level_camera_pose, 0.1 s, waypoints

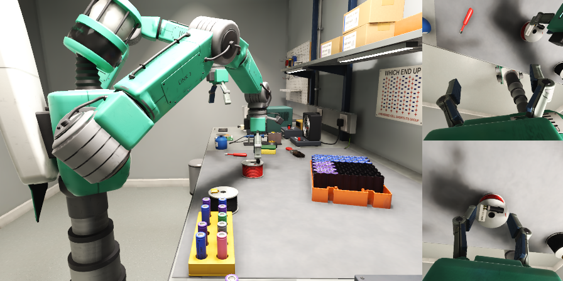R 160 243 937, 0 100 -1, -11 0 -99, 61. L 30 69 1078, 0 100 0, 46 0 -89, 116. Base. Camera 328, -1 20 98, 100 3 0
R540561484500600499489500401061 L508517519500600500546500411116 B500500500

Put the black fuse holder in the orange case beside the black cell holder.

R541565484
